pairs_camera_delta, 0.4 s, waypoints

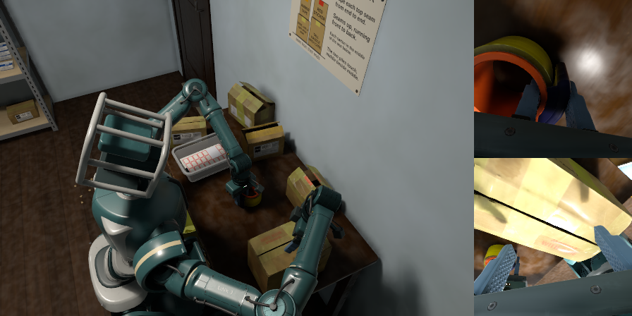R 169 227 1052, -28 58 77, -35 68 -64, 100. L 16 162 1375, 1 68 73, -79 46 -41, 28. Base. Camera 1895, -2 -68 -73

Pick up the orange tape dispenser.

R: position x=-2 y=-3 z=+1 rotation rx=+0.4 ry=-0.2 rz=-0.5 | L: position x=+2 y=-28 z=-28 rotation rx=-0.9 ry=-1.6 rz=-1.2 grip=-27 | base forward=+0 left=+0 turn_left=+0.0
